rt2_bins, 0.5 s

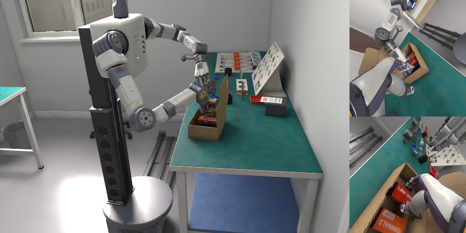R 456 33 49, 21 -2 -98, 7 100 0, 40, tips 15 15 124, 24 70 125, 6 71 125, -10 43 56, -22 42 51. L 409 174 167, 25 0 -97, 1 100 0, 36, tips 15 -21 125, 24 -72 126, 6 -73 126, -10 -40 67, -22 -39 60. Base. Camera 665 -1367 764, -24 86 -44, 97 24 -6

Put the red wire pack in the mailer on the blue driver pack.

0 128 128 127 128 128 128 137 127 116 129 129 136 129 128 135 129 128 128 128 128 128 128 128 128 128 128 128 128 158 128 128 128 128 128 128 128 128 128 128 128 128 128 128 128 128 128 128
